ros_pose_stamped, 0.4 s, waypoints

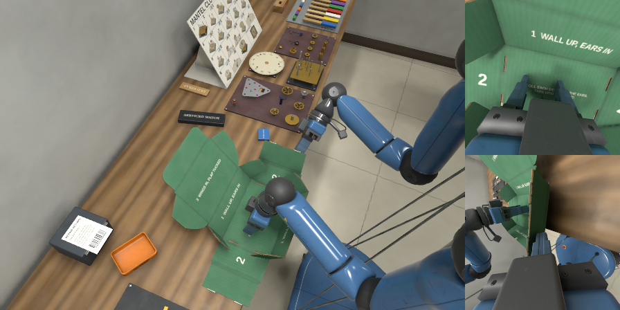R 388 -188 905, 24 76 -61, 25 -65 -71, 0. L 450 42 838, 27 -1 -96, -3 -100 0, 55. Base. Camera 350 492 1806, 20 -55 -81, -93 -36 1
right_pose: {position: {x: 0.3884, y: -0.1884, z: 0.9047}, orientation: {x: -0.894, y: -0.066, z: -0.166, w: 0.412}}
right_gripper: {position: 0.0000}
left_pose: {position: {x: 0.4502, y: 0.0421, z: 0.8379}, orientation: {x: 0.991, y: -0.013, z: 0.135, w: 0.001}}
left_gripper: {position: 0.0550}
base: {forward: 0.0000, left: 0.0000, turn_left: 0.000}

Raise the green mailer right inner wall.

right_pose: {position: {x: 0.4101, y: -0.1383, z: 0.9001}, orientation: {x: -0.874, y: -0.189, z: -0.224, w: 0.387}}
left_pose: {position: {x: 0.4491, y: 0.0425, z: 0.8281}, orientation: {x: 0.991, y: -0.013, z: 0.130, w: 0.003}}
left_gripper: {position: 0.0551}
